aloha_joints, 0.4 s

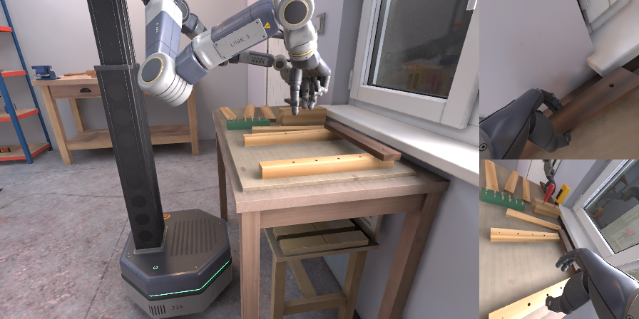R joints 83 46 -52 87 73 -97 -59, 413 -420 940, 0 0 -100, 71 71 0, 60, tips 15 9 124, 24 84 125, 6 84 125, -10 40 66, -22 39 59. L joints 33 57 -74 48 42 -44 22, 680 264 815, 0 0 -100, -100 -3 0, 43, tips 16 -17 124, 24 -75 125, 7 -75 125, -10 -40 61, -21 -40 55. Torso joints 613. Base. Camera 167 -1022 1065, 13 91 -39, 99 -15 -2
[0.579, 1.002, -1.287, 0.846, 0.729, -0.771, 0.388, 0.45, 0.016, -0.017, 0.124, 0.024, -0.075, 0.125, 0.007, -0.075, 0.125, -0.010, -0.040, 0.061, -0.021, -0.040, 0.055, 1.450, 0.795, -0.915, 1.521, 1.267, -1.687, -1.031, 0.62, 0.015, 0.009, 0.124, 0.024, 0.084, 0.125, 0.006, 0.084, 0.125, -0.010, 0.040, 0.066, -0.022, 0.039, 0.059, 0.613, 0.000, 0.000, 0.000]

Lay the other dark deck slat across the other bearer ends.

[0.644, 1.128, -1.258, 1.082, 0.765, -1.019, 0.455, 0.30, 0.017, -0.036, 0.120, 0.023, -0.065, 0.123, 0.006, -0.066, 0.123, -0.010, -0.041, 0.058, -0.021, -0.040, 0.053, 1.450, 0.795, -0.915, 1.520, 1.266, -1.686, -1.032, 0.63, 0.015, 0.009, 0.124, 0.024, 0.084, 0.125, 0.006, 0.084, 0.125, -0.010, 0.040, 0.065, -0.021, 0.038, 0.059, 0.613, 0.000, 0.000, 0.000]
